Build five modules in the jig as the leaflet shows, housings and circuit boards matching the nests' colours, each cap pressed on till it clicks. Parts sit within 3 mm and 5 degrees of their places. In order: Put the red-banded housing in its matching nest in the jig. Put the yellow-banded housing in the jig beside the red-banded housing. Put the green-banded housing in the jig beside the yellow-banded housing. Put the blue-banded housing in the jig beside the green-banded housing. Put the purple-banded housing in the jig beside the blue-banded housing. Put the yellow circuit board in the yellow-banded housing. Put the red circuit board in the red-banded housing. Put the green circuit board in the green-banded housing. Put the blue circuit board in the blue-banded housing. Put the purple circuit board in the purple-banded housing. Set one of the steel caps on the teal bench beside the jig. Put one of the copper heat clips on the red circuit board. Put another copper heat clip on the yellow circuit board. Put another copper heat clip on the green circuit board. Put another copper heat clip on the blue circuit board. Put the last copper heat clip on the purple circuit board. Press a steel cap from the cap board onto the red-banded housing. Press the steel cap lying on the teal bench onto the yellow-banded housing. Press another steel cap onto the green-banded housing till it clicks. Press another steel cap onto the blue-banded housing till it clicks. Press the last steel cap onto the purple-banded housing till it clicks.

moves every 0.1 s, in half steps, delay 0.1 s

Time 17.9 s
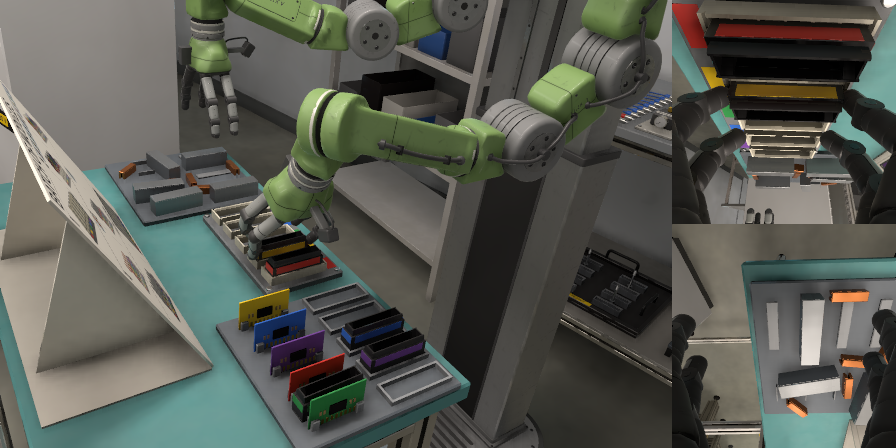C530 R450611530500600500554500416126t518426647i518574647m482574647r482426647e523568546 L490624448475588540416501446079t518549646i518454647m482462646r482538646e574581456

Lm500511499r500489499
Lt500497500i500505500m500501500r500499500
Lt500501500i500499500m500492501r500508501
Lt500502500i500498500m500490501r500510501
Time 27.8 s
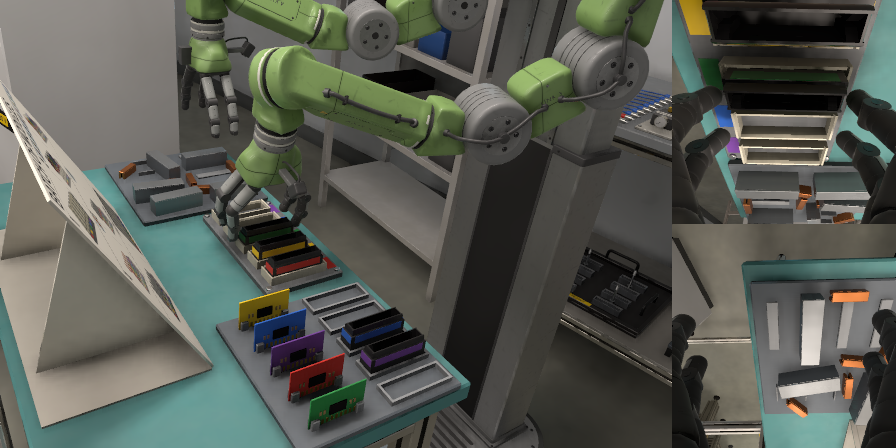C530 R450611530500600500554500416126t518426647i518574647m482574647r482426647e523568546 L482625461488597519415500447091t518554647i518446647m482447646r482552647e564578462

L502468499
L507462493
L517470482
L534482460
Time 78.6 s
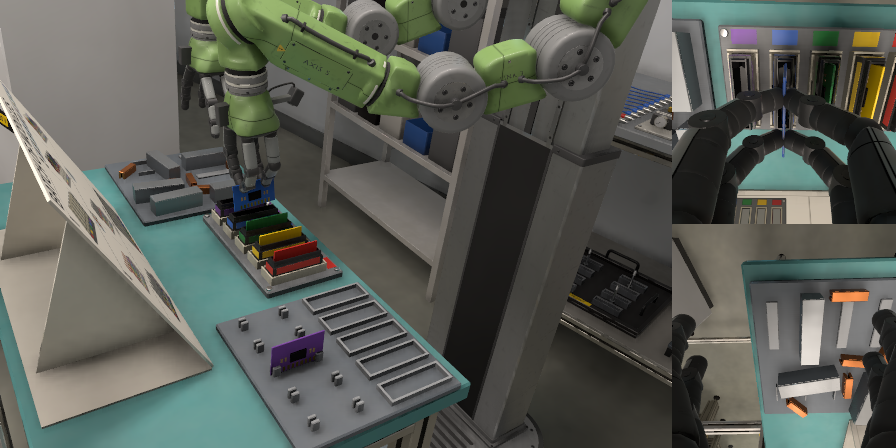C530 R450611530500600500554500416126t518426647i518574647m482574647r482426647e523568546 L478610465508600505553500415000t519505646i518494646m482495646r482506646e548568466

L502500499502500503500
L503506498505500504500
L505512497505500504500
L501514494
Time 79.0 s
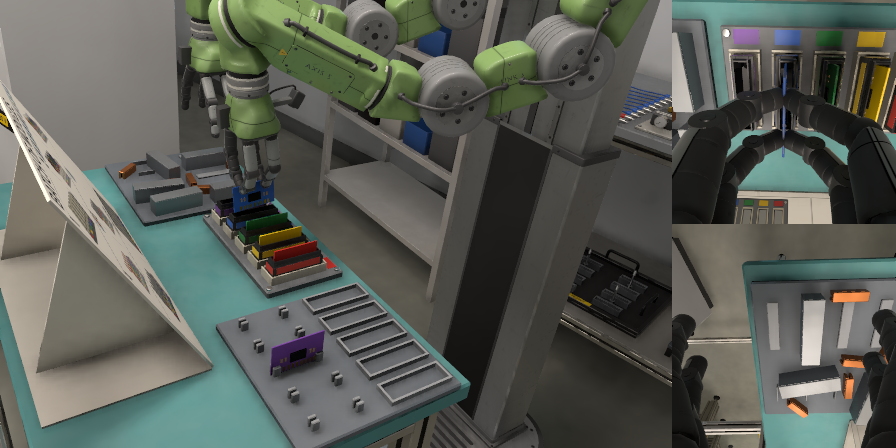C530 R450611531500600500554500416126t518426647i518574647m482574647r482426647e523568546 L478612465506600507553503415000t519505646i518494646m482495646r482506646e549571465

L501520497e502506499
L503522501497500507500e511512502
L508524505495500510500
L510522505495500510500
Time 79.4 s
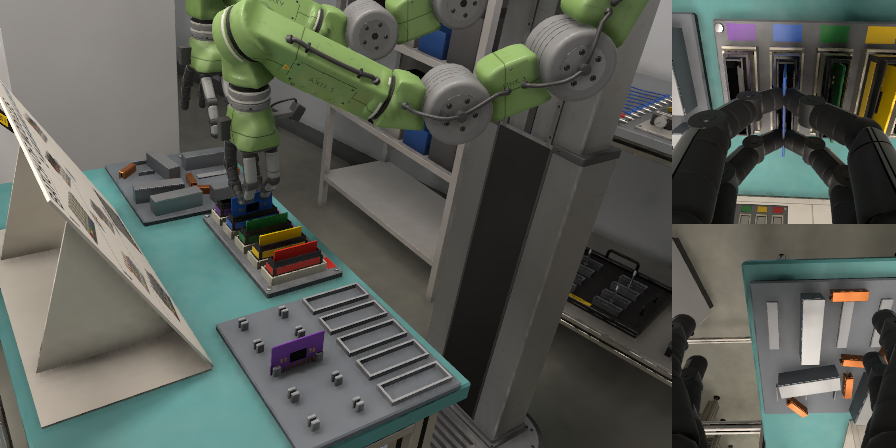C530 R450611530500600500554500416126t518426647i518574647m482574647r482426647e523568546 L478617465502600505553504415000t519505646i518494646m482495646r482506646e552574465

L508520502495500508500
L506514501
L504508500498500501500
hold
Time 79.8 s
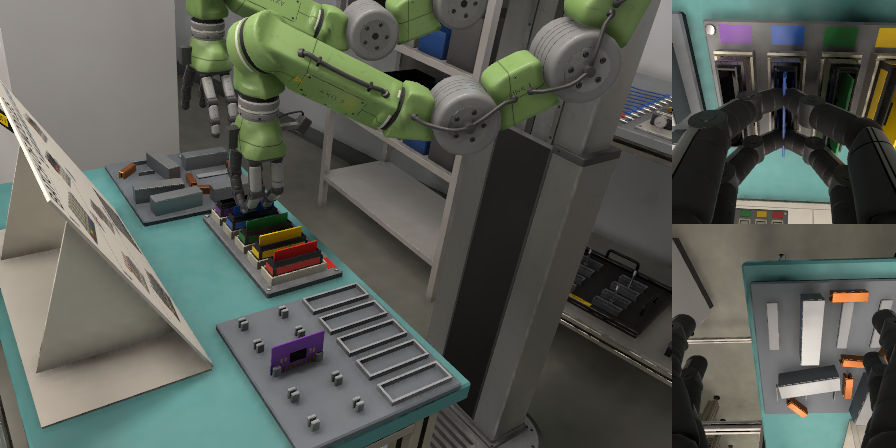C530 R450611530500600500554500416126t518426647i518574647m482574647r482426647e523568546 L479621465499600503553503415000t519505646i518494646m482495646r482506646e555577466

Li500541466m500541468
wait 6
L503500498t500484492i500524486m500524487r500478488
Lt500499500i500501500m500501500r500499500
Lt500501500i500499500m500499500r500501500
Lt500501500i500499500m500499500r500501500
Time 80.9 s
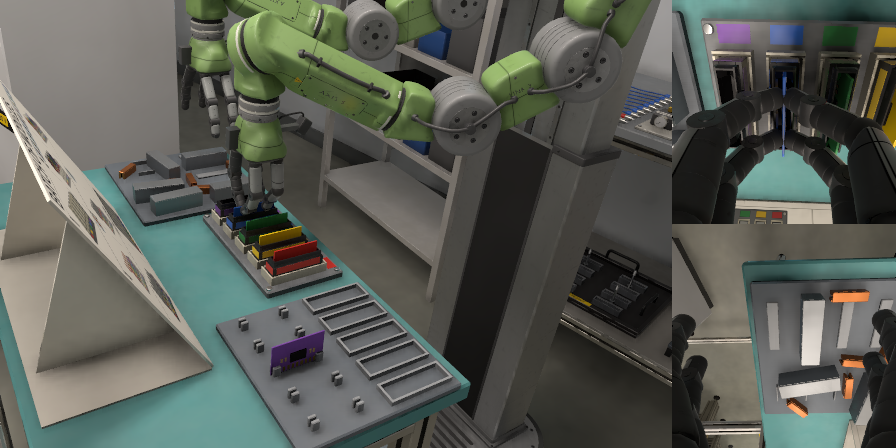C530 R450611531500600500554500416126t518426647i518574647m482574647r482426647e523568546 L479620465498600503553503415000t519507646i518492647m482493647r482507646e555577466

Lt500502499i500499499m500499499r500501499
Lt500502499i500498499m500498499r500502499
Lt500507500i500493500m500493500r500506500
Li500492500m500492500r500508501
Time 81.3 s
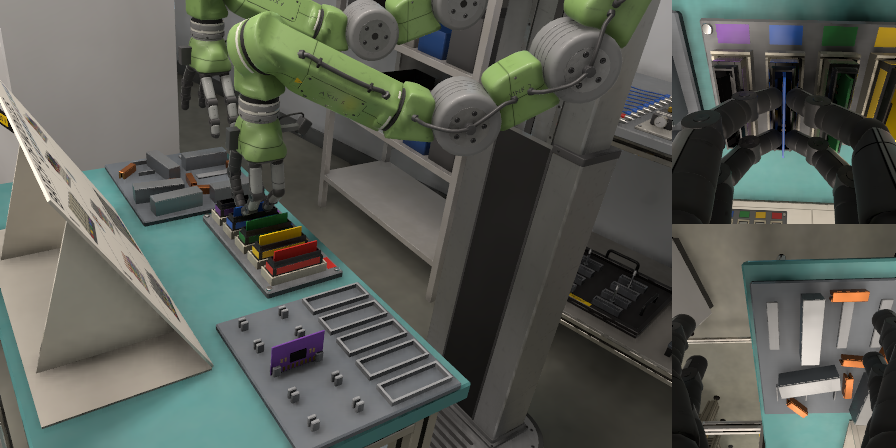C530 R450611530500600500554500416126t518426647i518574647m482574647r482426647e523568546 L479621465499600503553503415004t519510646i518490646m482490646r482510645e555577466

Lt500504501i500492501m500492501r500505501
Li500495501
L503486501i500500501m500500501
L503468501i500502500m500502500
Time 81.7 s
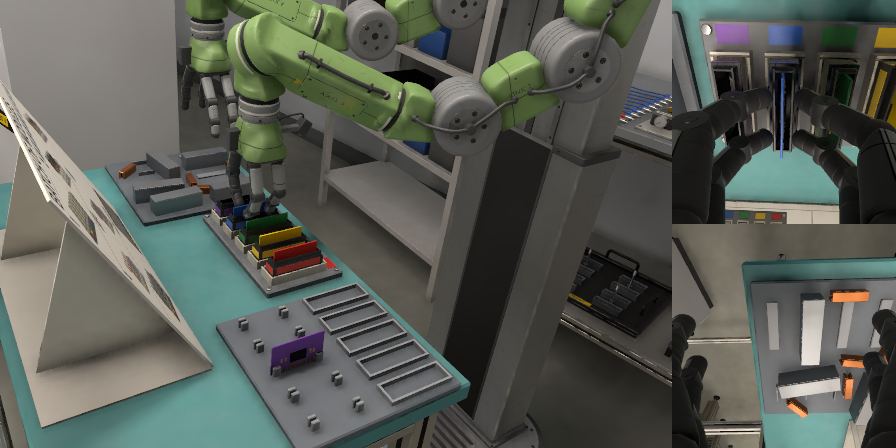C530 R450611530500600500554500416126t518426647i518574647m482574647r482426647e523568546 L479619465498600503553503415015t519514647i518484647m482484647r482515646e555577466

L505464492
L509474477
L517486452
L524494418
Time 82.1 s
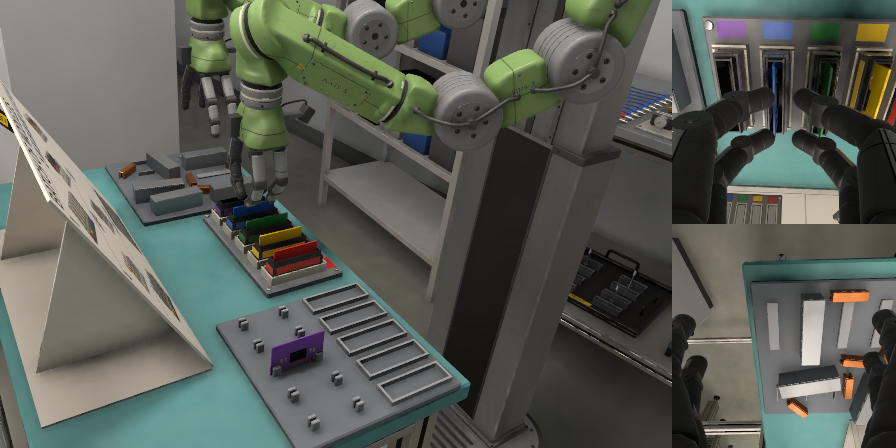C530 R450611531500600500554500416126t518426647i518574647m482574647r482426647e523568546 L480614460498600503553503415013t519514647i518485647m482485647r482515646e555575464

L531498395
L535500383497500499500
L535498380
L536498382
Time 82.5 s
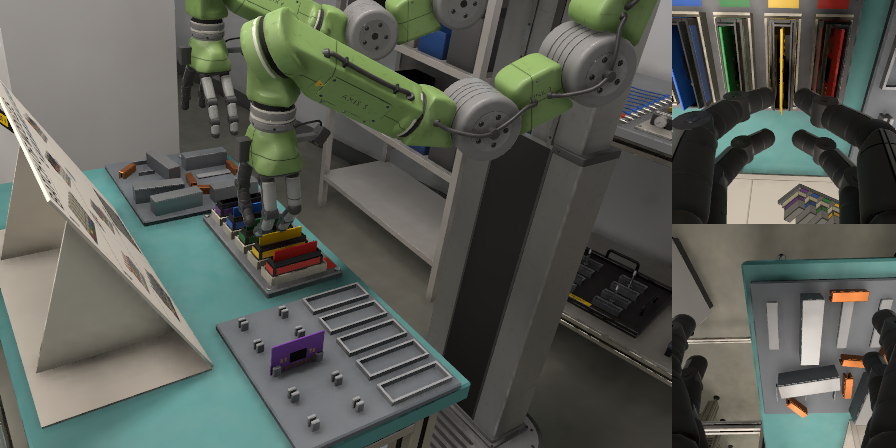C530 R450611530500600500554500416126t518426647i518574647m482574647r482426647e523568546 L488614432498600502553503415013t519514647i518485647m482485647r482515646e559575455

L534498381497500499500
L534498379496500498500
L535500380
L535498380497502499500
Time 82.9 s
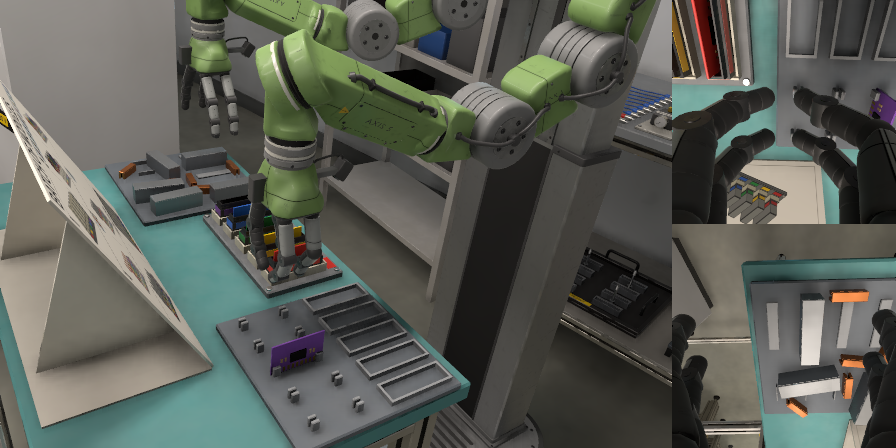C530 R450611530500600500554500416126t518426647i518574647m482574647r482426647e523568546 L495614405499600502553502415013t519514647i518485647m482485647r482515646e559572445

L532498394
L526498417497500499500
L516502447
L508510476
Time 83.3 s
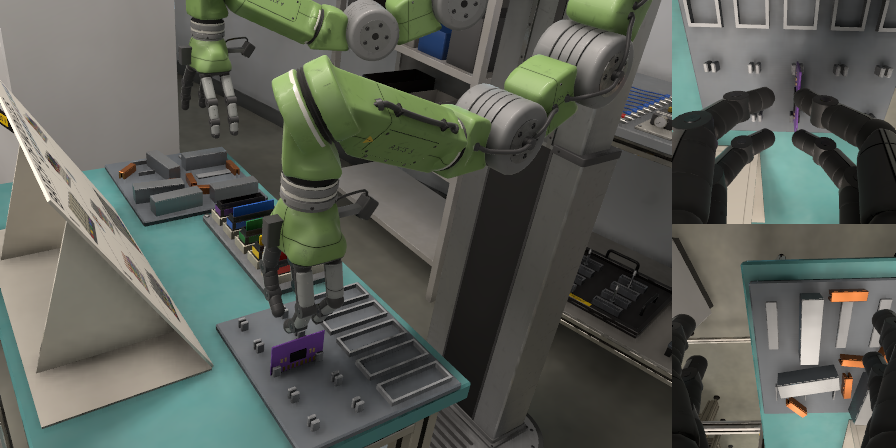C530 R450611530500600500554500416126t518426647i518574647m482574647r482426647e523568546 L500615389500600501552501415013t519514647i518485647m482485647r482515646e559570436

L504510495
hold
hold
hold
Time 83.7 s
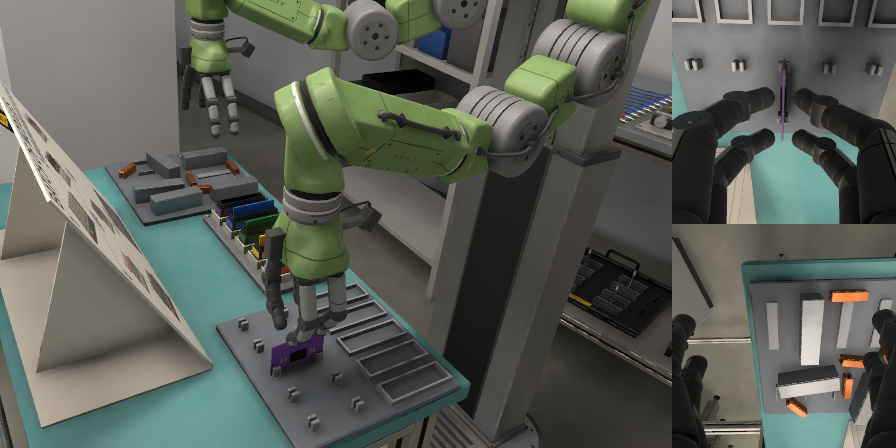C530 R450611530500600500554500416126t518426647i518574647m482574647r482426647e523568546 L500616389500600500552501415013t519514647i518485647m482485647r482515646e559570436

hold
hold
hold
L501498502
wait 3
L501514502
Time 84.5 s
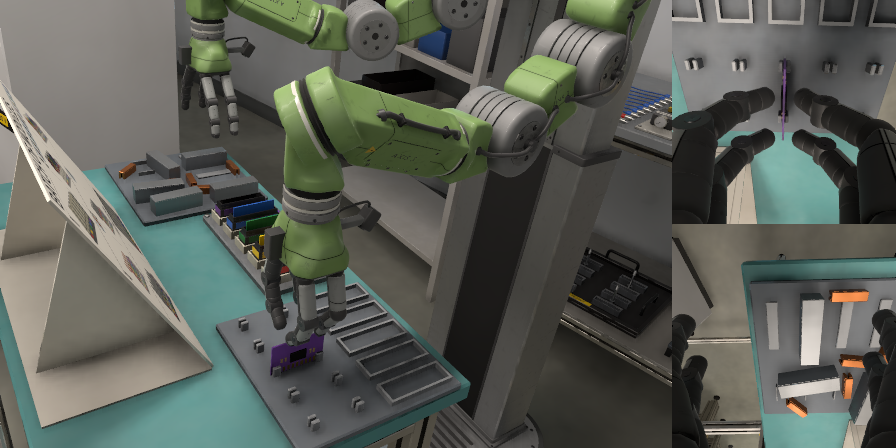C530 R450611530500600500554500416126t518426647i518574647m482574647r482426647e523568546 L500616389500600500552500415013t519514647i518485647m482485647r482515646e559570436

L501528502
L501526502
L503516501
hold
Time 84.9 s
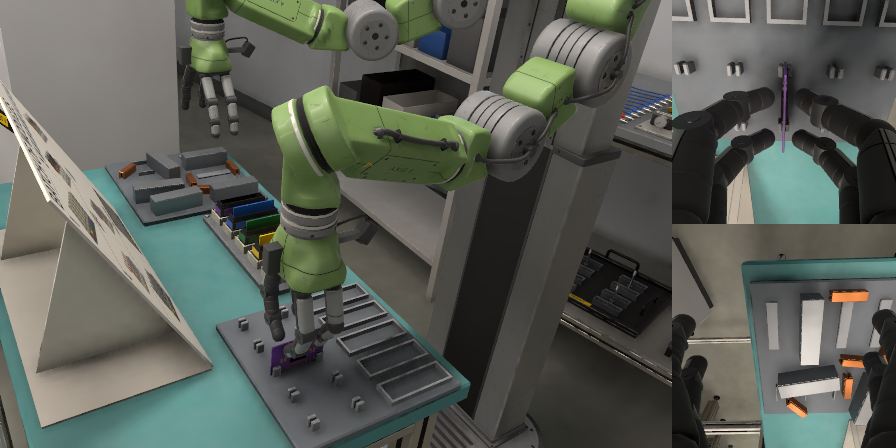C530 R450611530500600500554500416126t518426647i518574647m482574647r482426647e523568546 L500621389500600500552500415013t519514647i518485647m482485647r482515646e560572436

hold
hold
Lt500495500i500505500m500505500r500495500
L501500502499500498500
Lt500495500i500505500m500505500r500495500
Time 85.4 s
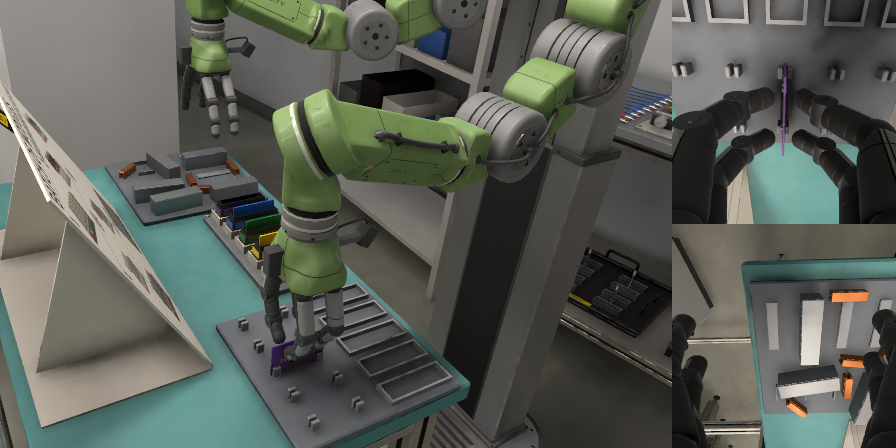C530 R450611530500600500554500416126t518426647i518574647m482574647r482426647e523568546 L500621389500600500552500415009t519512647i518487647m482487647r482513647e560572436

Lt500495500i500505500m500505500r500495500
Lt500495500i500505500m500505500r500495500
Lt500496500i500505500m500505500r500495500
L503486501t500494497i500510495m500510495r500491496
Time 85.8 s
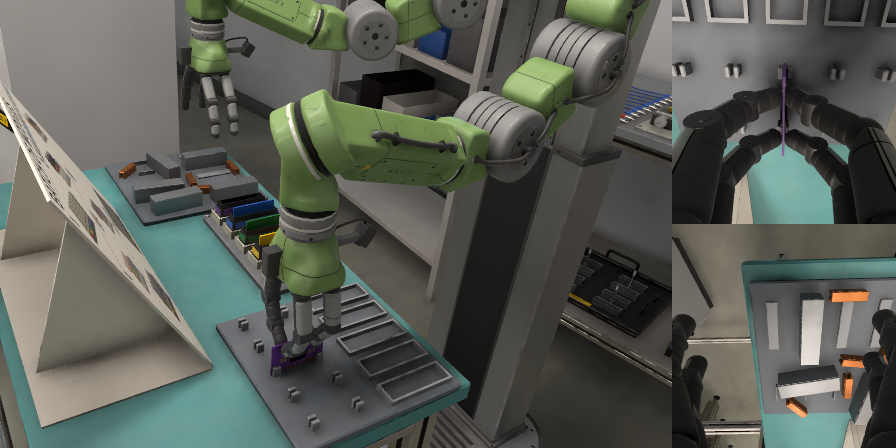C530 R450611530500600500554500416126t518426647i518574647m482574647r482426647e523568546 L500622389500600500552500415000t519507647i518492647m482492647r482508647e559572436

L503466501t500482489i500527483m500526483r500475484
L499446510t500472480i500539469m500539470r500462470
L494432525t500470479i500541468m500540468r500460468
L486442552
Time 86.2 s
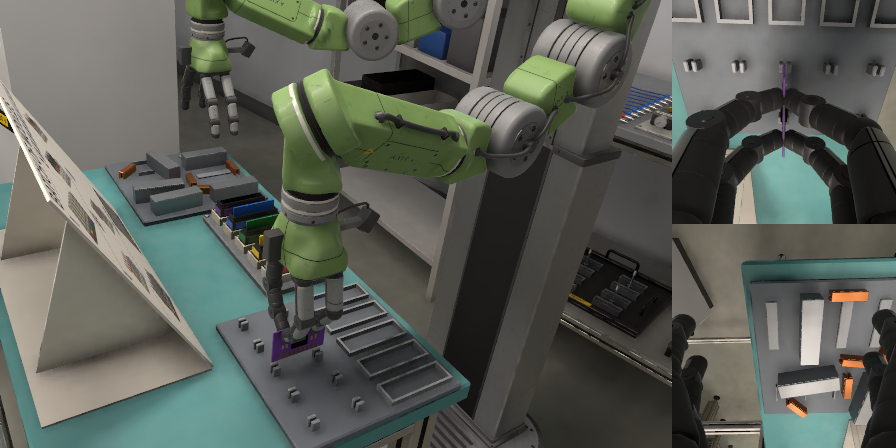C530 R450611530500600500554500416126t518426647i518574647m482574647r482426647e523568546 L500613390500600500552500415000t519505646i518494646m482494645r482506645e559569437

L475470584501500497500r500461470
L466492607502500496500
L462498616502498496500
L461498622502498496500
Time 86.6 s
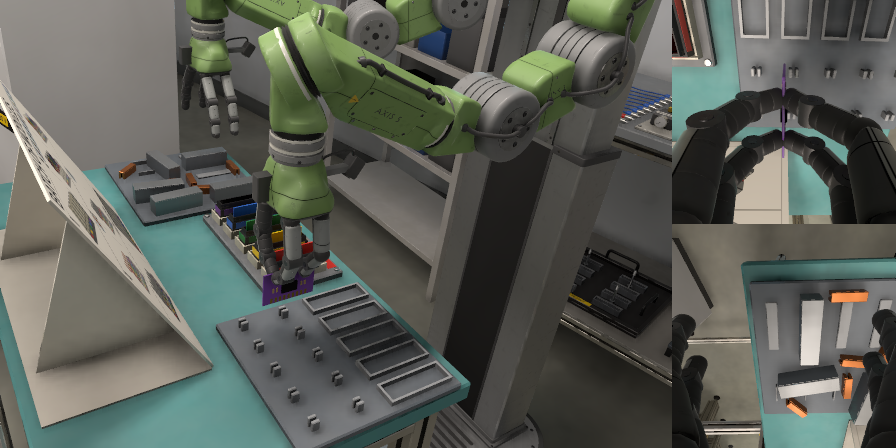C530 R450611530500600500554500416126t518426647i518574647m482574647r482426647e523568546 L493607409502600500552499415000t519505646i518494646m482494645r482505645e557568446

L463498621505500497500
L463498621505500497500
L463500621
L463498621503500498500
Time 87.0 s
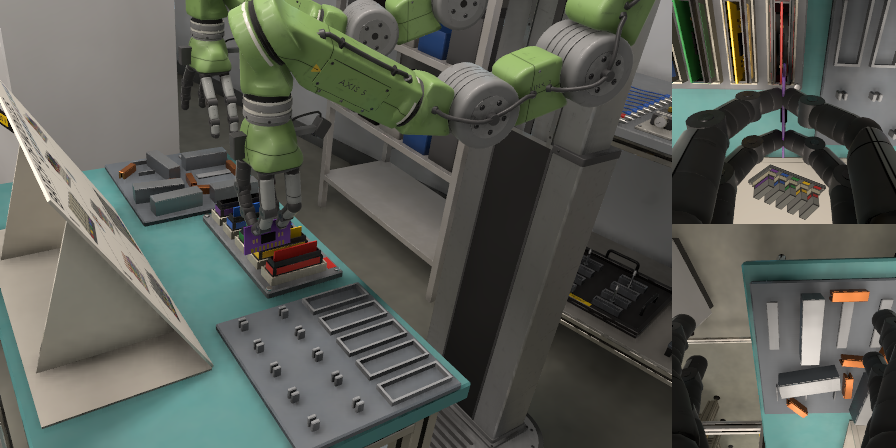C530 R450611530500600500554500416126t518426647i518574647m482574647r482426647e523568546 L484607436504600502553499415000t519505646i518494646m482494645r482505645e552568456

L465498620503500498500
L464498618503500498500
L466498611503500498500
L474498593
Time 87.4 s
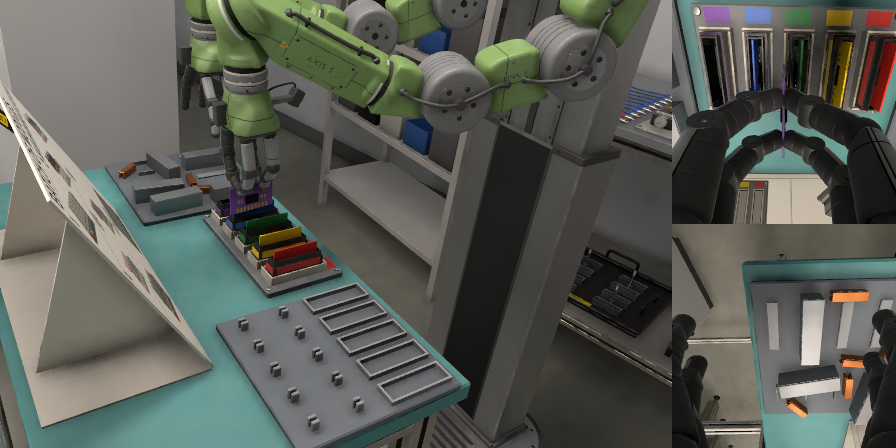C530 R450611530500600500554500416126t518426647i518574647m482574647r482426647e523568546 L476607463507600503553499415000t519505646i518494646m482494645r482505645e544567466

L484498560503498501500
L493504530
L499516510503500501500
L503516501
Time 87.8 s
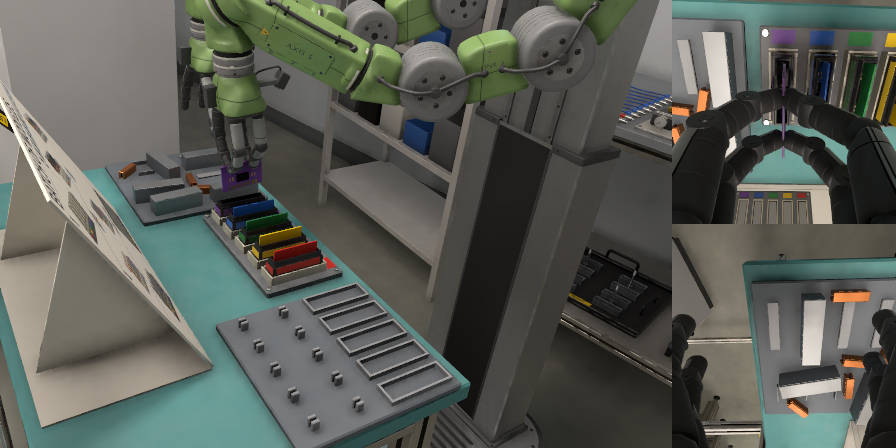C530 R450611531500600500554500416126t518426647i518574647m482574647r482426647e523568546 L472609475508600504554499416000t519505646i518494646m482494645r482505645e542567470

hold
L503500498
hold
hold
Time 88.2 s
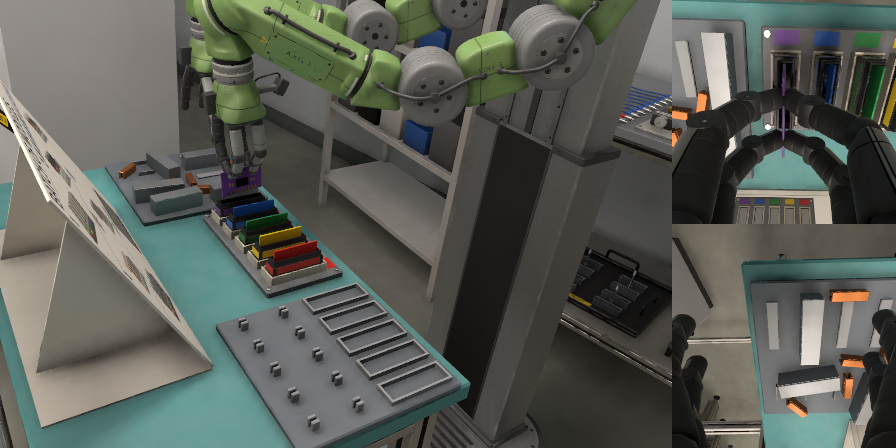C530 R450611530500600500554500416126t518426647i518574647m482574647r482426647e523568546 L472611475508600505554500416000t519505646i518494646m482494645r482505645e542568470

hold
hold
L505498497
hold
hold
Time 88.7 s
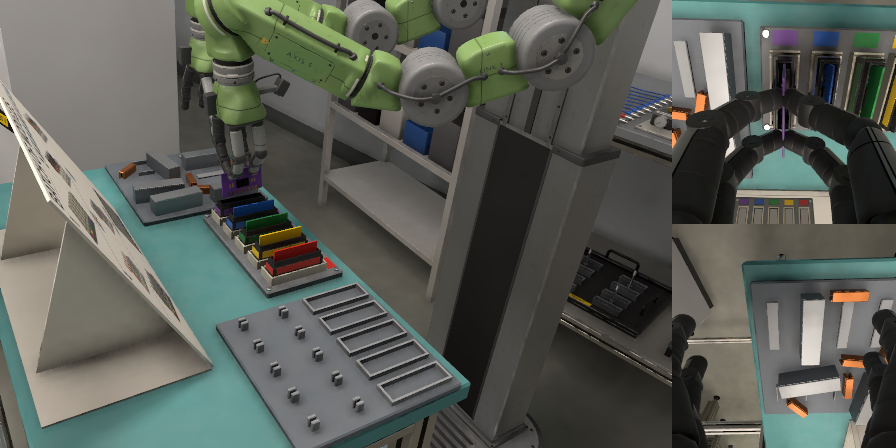C530 R450611530500600500554500416126t518426647i518574647m482574647r482426647e523568546 L472610474508600505554500416000t519505646i518494646m482494645r482505645e542568469

hold
L502502499503502501500
L502508499504504500500
L498514497503504501500
L497516495
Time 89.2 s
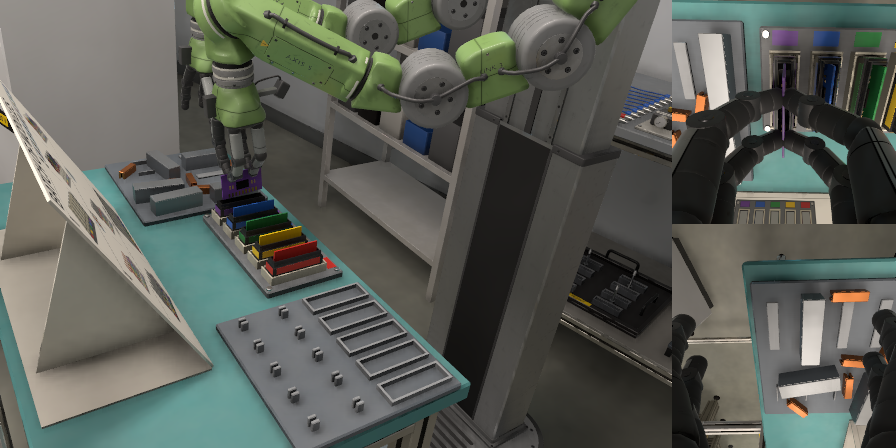C530 R450611531500600500554500416126t518426647i518574647m482574647r482426647e523568546 L472612474508599506552501415000t519505646i518494646m482494645r482505645e542569469

L502520499498500504500
L508522502495500508500
L511524502495500510500
L509522504495500510500
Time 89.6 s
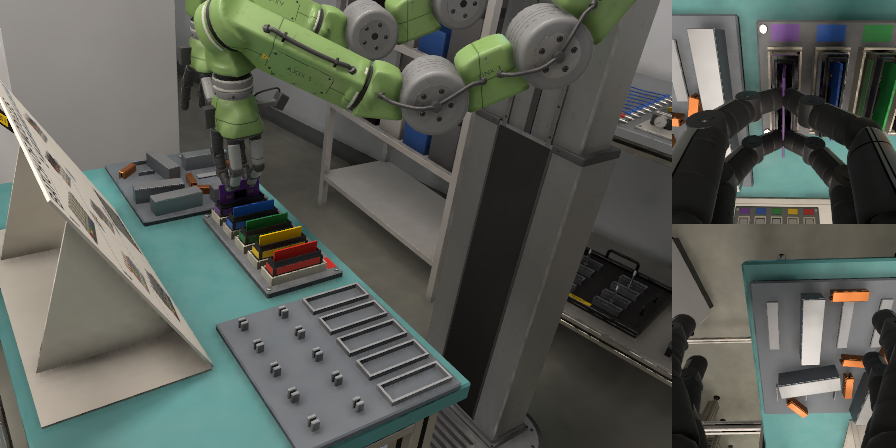C530 R450611531500600500554500416126t518426647i518574647m482574647r482426647e523568546 L472618474503600504552502414000t519505645i518494646m482494645r482505645e545574470

L507516503495500508500
L504510500
hold
hold
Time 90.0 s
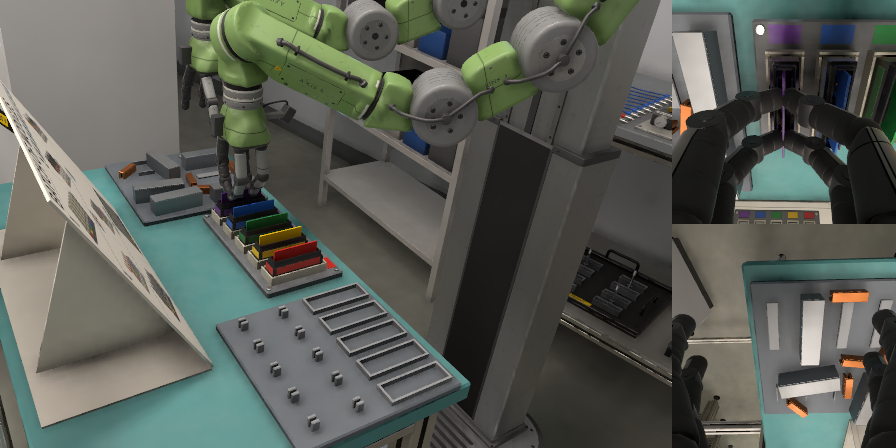C530 R450611531500600500554500416126t518426647i518574647m482574647r482426647e523568546 L473621474500600502552501414000t519505645i518494646m482494645r482505645e548576470

hold
hold
L504500500t500478486i500533478m500532479r500469480
Lt500492496i500513494m500512494r500488494
Lt500501500i500499500m500499500r500501500
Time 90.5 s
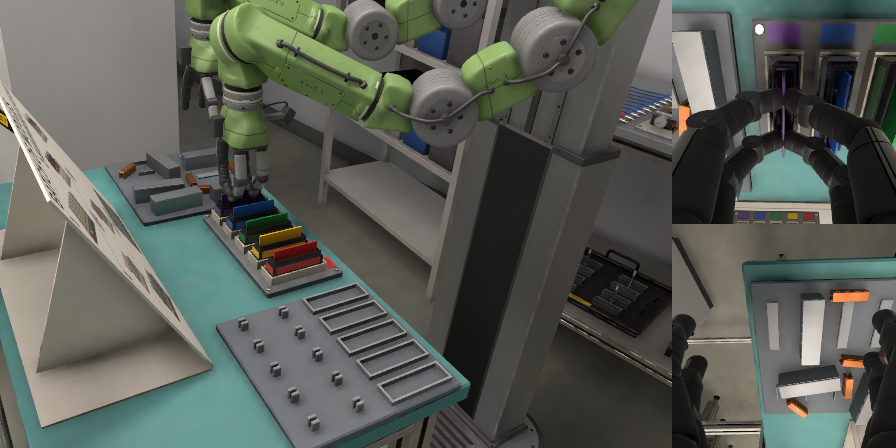C530 R450611531500600500554500416126t518426647i518574647m482574647r482426647e523568546 L473621474500600502552501414000t519505646i518494646m482494646r482506645e548576470

L502498499t500501500
Lt500501500i500499500m500499500r500501500
Lt500502500i500499500m500499500r500501500
Lt500505500i500495500m500495500r500505500
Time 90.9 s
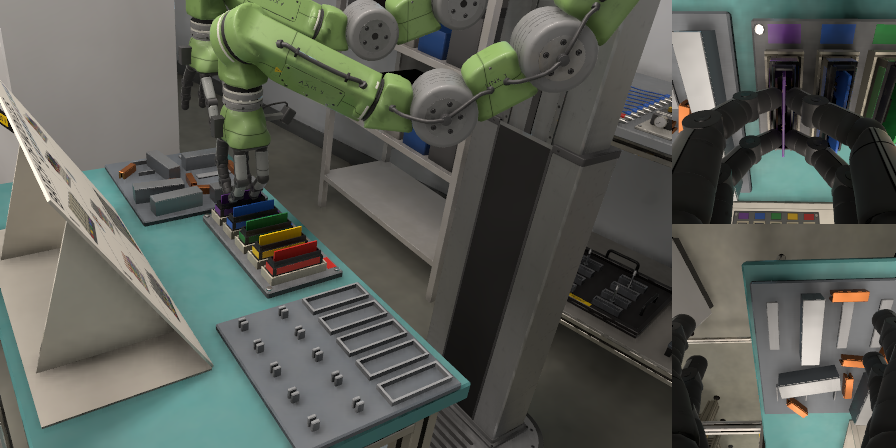C530 R450611530500600500554500416126t518426647i518574647m482574647r482426647e523568546 L472621474500600502552501414001t519508646i518491646m482492646r482508646e548576470

Lt500506500i500494500m500493500r500507500
hold
Lm500497500
Lr500501500
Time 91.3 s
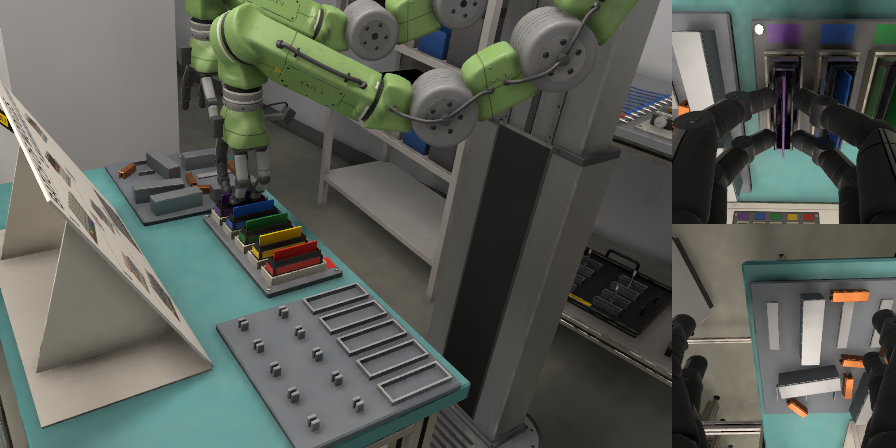C530 R450611530500600500554500416126t518426647i518574647m482574647r482426647e523568546 L472621474500600502552501414012t519514646i518486646m482485646r482515646e548576470

L503492501
L503484501
L504480500
L503480498
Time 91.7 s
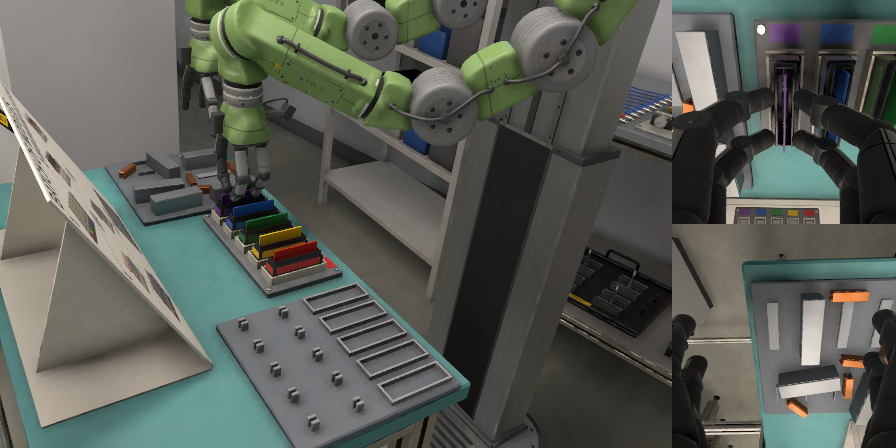C530 R450611530500600500554500416126t518426647i518574647m482574647r482426647e523568546 L473618474500600502552501414013t519514646i518485646m482485646r482515646e547575470

hold
L503496501
L503498501
hold
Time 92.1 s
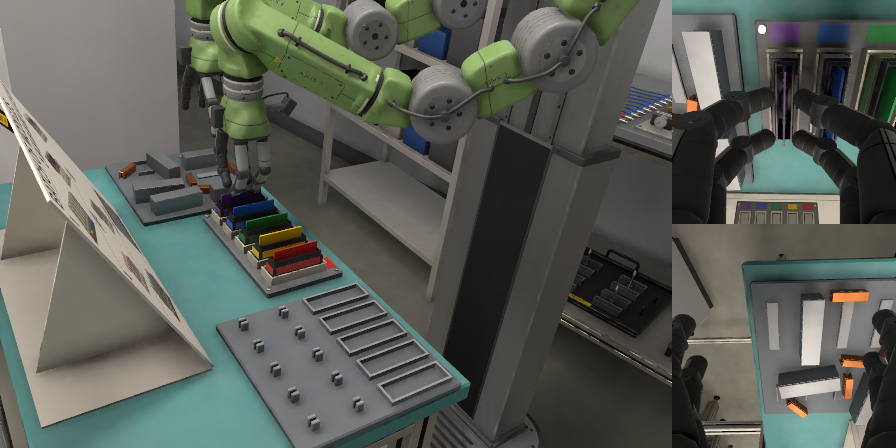C530 R450611530500600500554500416126t518426647i518574647m482574647r482426647e523568546 L472617475500600502552501414013t519514646i518485646m482485646r482515646e547575470

Rt500503500i500497500m500497500r500503500 L505496497
R501498494t500508500i500492500m500492500r500508500 L513482487
R499498487t500512500i500488500m500488500r500512500 L526468469
R497498476500502500500t500510500i500489500m500489500r500511500 L545474443
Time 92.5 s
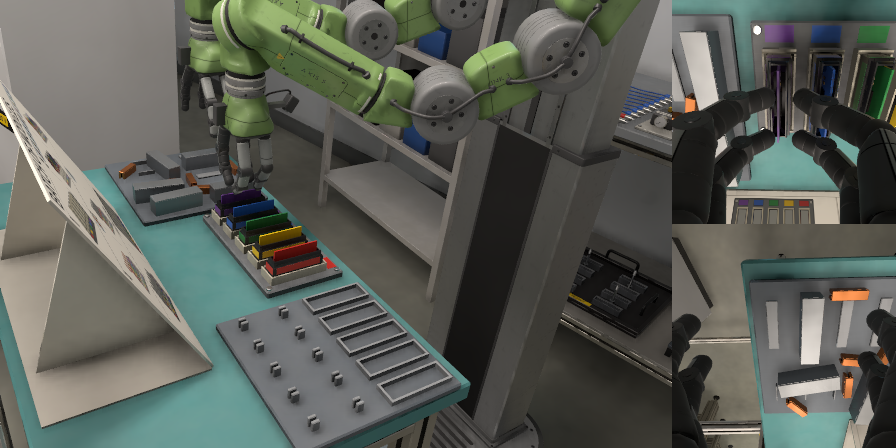C530 R449611529500600500554500416115t518434647i518565647m482565647r482435647e522568546 L475613471500600502552502414013t519514646i518485646m482485646r482515646e549575469

R492498465t500508500i500489500m500489500r500511500 L564488422
R486496452500504500500t500506500i500489500m500489500r500511500 L574496408
R482498442t500505500i500489500m500489500r500511500 L578498403
R480498435499504503500t500506500i500489500m500489500r500511500 L579500400
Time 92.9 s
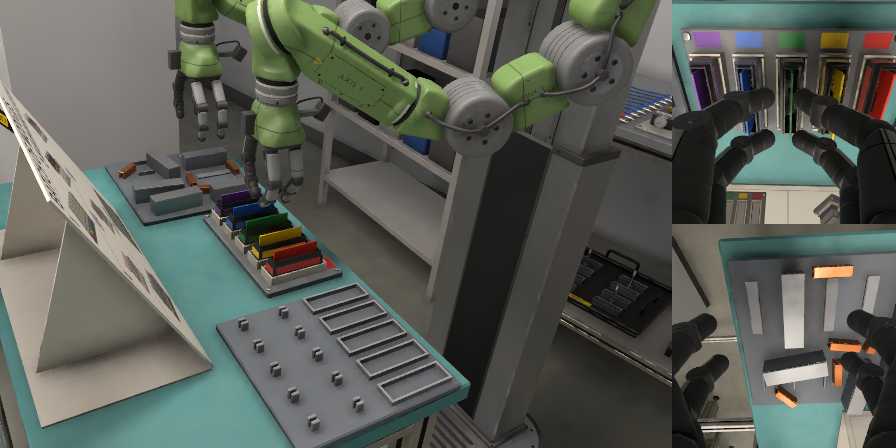C530 R446611519501600500552500414091t518444647i518552647m482552647r482448647e517567542 L490611452499600502552502414013t519514646i518485646m482485646r482515646e561577462

R479498433499506503500t500507500i500489500m500489500r500511500 L577502401496500498500
R479498433498506501500t500508500i500489500m500489500r500511500 L580502402
R477498434498504501500t500508500i500489500m500489500r500511500 L580500402
R477498434498504501500t500509500i500488500m500488500r500512500 L579500400
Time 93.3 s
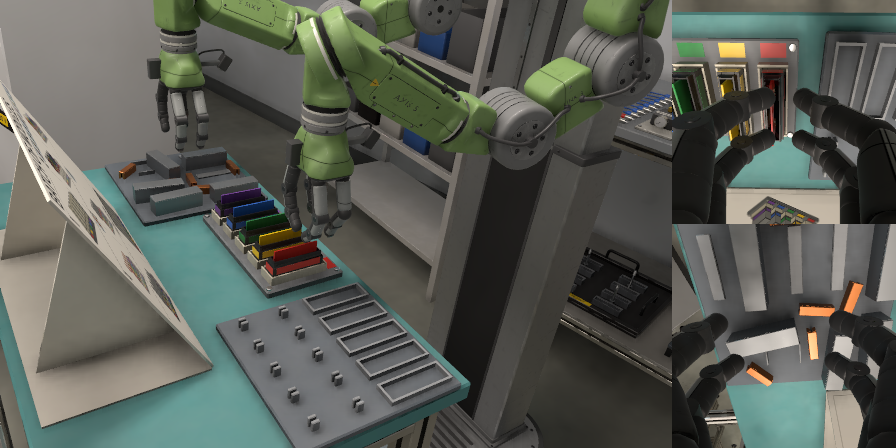C530 R440612502501600500548500412066t518455647i518537647m482537647r482463647e509566535 L509611428499600501552501414013t519514646i518485646m482485646r482515646e574577457

R479496433498504501500t500509500i500488500m500488500r500512500 L580500399
R480498435499504503500t500510500i500487500m500487500r500513500 L580500402
R481502441499504503500t500512499i500494499m500494499r500506499 L580500402
R484510453498504501500t500512499i500494499m500494499r500506499 L580500402
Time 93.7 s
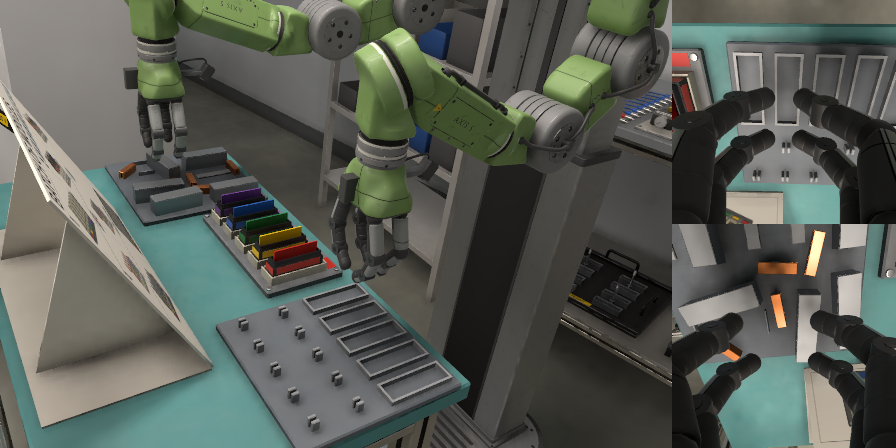C530 R436612490501600501545500411043t518466647i518525647m482525647r482475647e502564526 L523612409499600501552501414013t519514646i518485646m482485646r482515646e581576453

R487518465t500512500 L576500407497500499500
R493526478498502501500t500506499i500487497m500487497r500513497 L562500423
R497530488t500501500i500499500m500499500r500501500 L549500443
R499524498t500502500i500498500m500498500r500502500 L529498467
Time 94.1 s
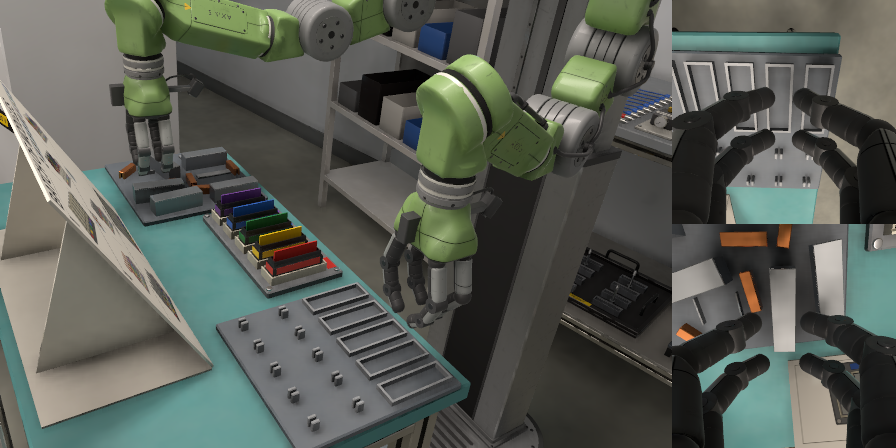C530 R434617484501600501544500410025t518476646i518517645m482517645r482483645e499564523 L537612392499600501552501414013t519514646i518485646m482485646r482515646e583575448

R501514502i500505502m500505502r500495502 L511498488
R502506503i500503501m500503501r500497501
hold
hold
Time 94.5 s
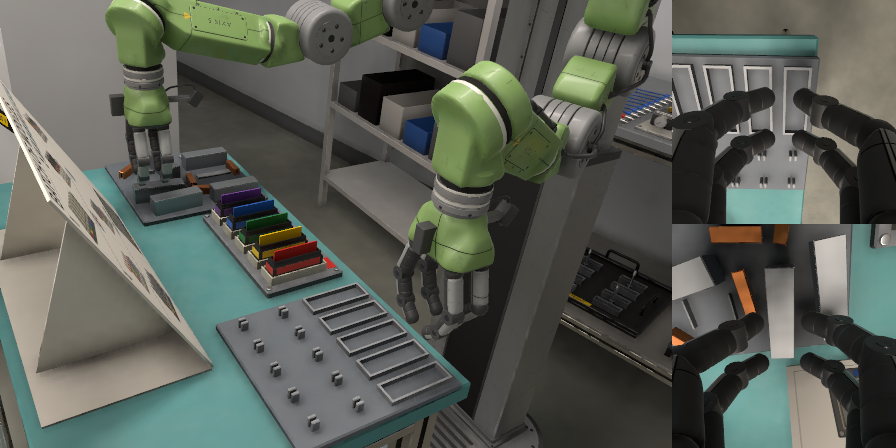C530 R434620484501600500544500410027t518478646i518521647m482521647r482479647e499565523 L538612390500600500552500414013t519514646i518485646m482485646r482515646e583575447

hold
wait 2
L502498503
L500498504
hold
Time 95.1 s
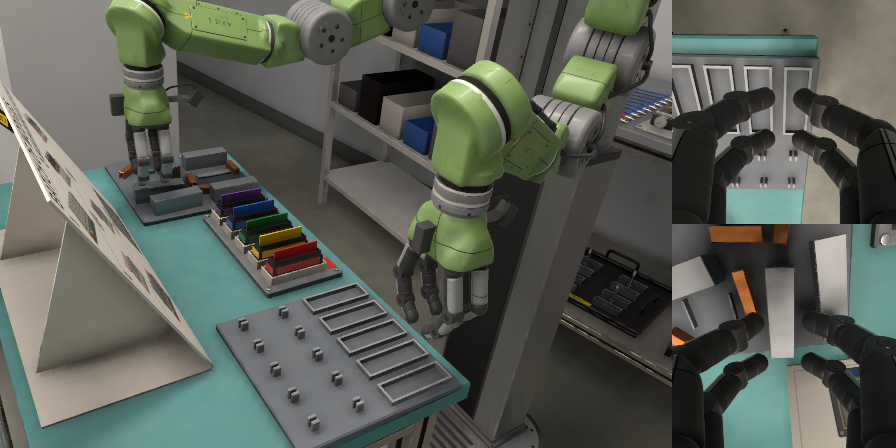C530 R433619484501600500544500410027t518478646i518521647m482521647r482479647e499565523 L538612390500600500552500414013t519514646i518485646m482485646r482515646e583575448

hold
R501500502
hold
R501502502
R498506504499500503500
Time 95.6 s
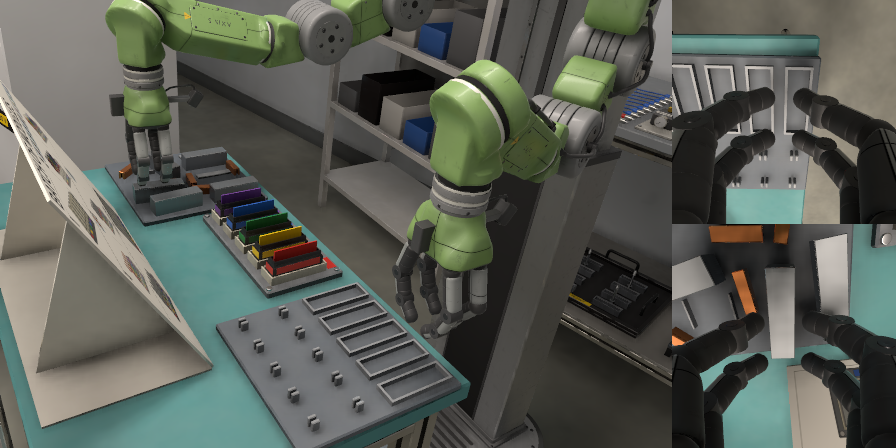C530 R433620484501600500544500410027t518478646i518521647m482521647r482479647e499565523 L538612390500600500552500414013t519514646i518485646m482485646r482515646e583575448

R498512504
R501518502
R501520502
R501516502 L501500502
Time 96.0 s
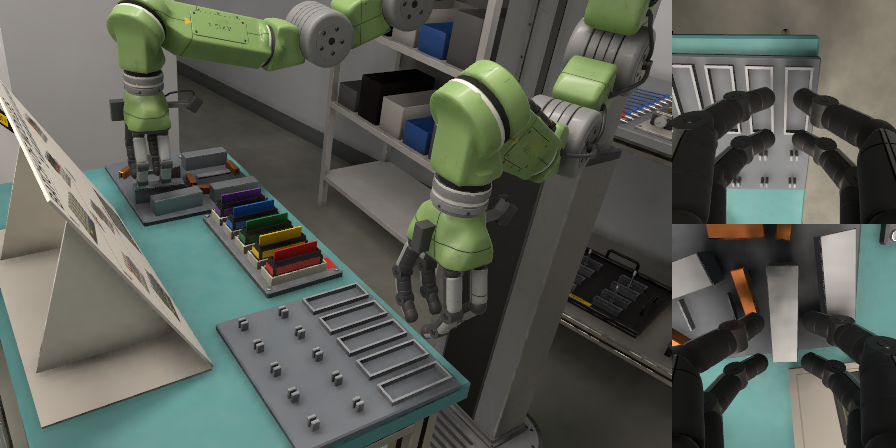C530 R433623484500600500544500410027t518478646i518521647m482521647r482479647e499567523 L538612390500600500552500414013t519514646i518485646m482485646r482515646e583575448

R501510502
hold
hold
hold
hold
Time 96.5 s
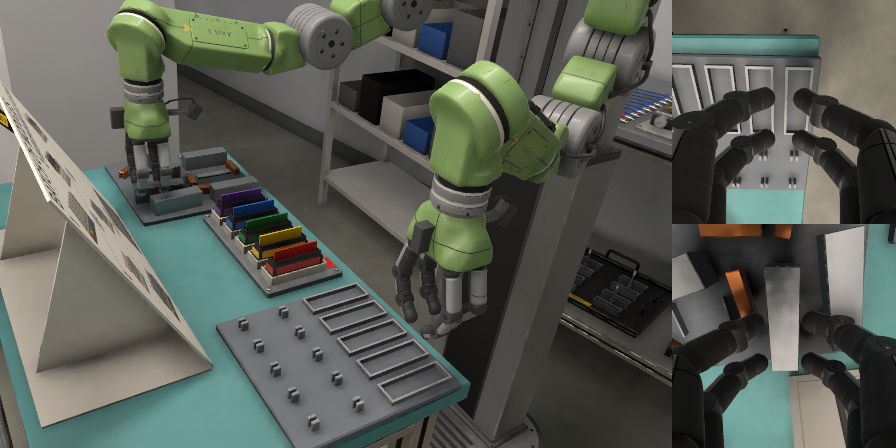C530 R433625484499600500544500410027t518478646i518521647m482521647r482479647e499567523 L538612390500600500552500414013t519514646i518485646m482485646r482515646e583575448

Rt500504500i500495500m500495500r500505500
hold
Rt500504500i500495500m500495500r500505500
Ri500499500m500499500r500501500
R502500503t500511496i500482493m500482493r500518493
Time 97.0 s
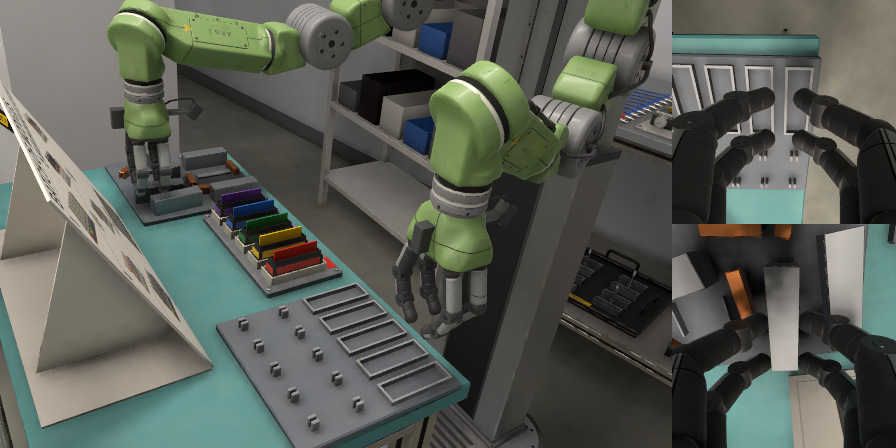C530 R433625484499600500544500410019t518483646i518518647m482518647r482483647e500567523 L538612390500600500552500414013t519514646i518485646m482485646r482515646e583575448

Rt500523488i500466481m500466481r500534481
Rt500531482i500456470m500456470r500544470
Ri500457471m500457471r500543471
R503486501
R503464501r500542472
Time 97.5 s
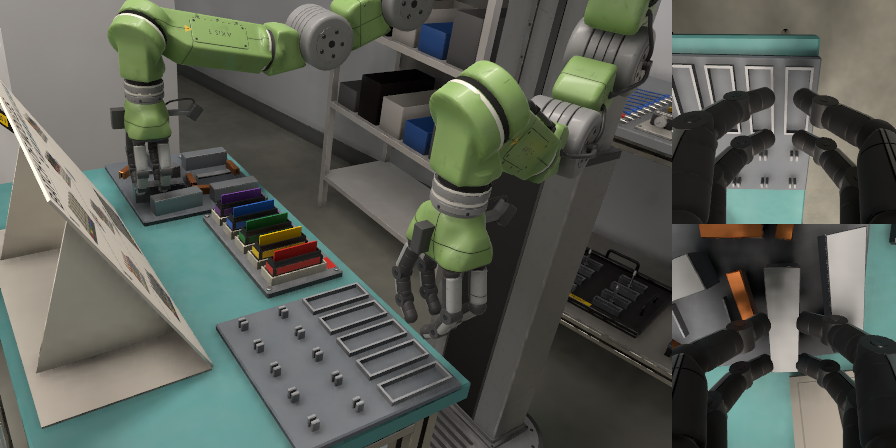C530 R433625484500600500544500410016t518484645i518516646m482516646r482484646e500567524 L538612390500600500552500414013t519514646i518485646m482485646r482515646e583575448

R503454498
R504460495
R514474477499498498500
R529488448500494500500
